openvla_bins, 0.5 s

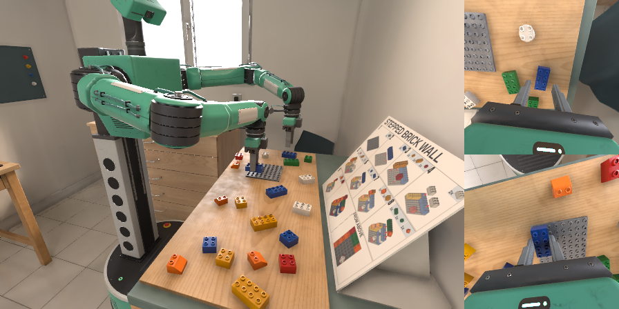R 84 43 840, 1 93 37, 33 -36 87, 31. L 260 -54 1000, 2 93 37, 44 -34 83, 44. Base. Camera 406, -1 -93 -37

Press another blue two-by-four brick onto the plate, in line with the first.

127 129 127 128 128 128 0 128 128 128 128 128 128 103 128 128 128
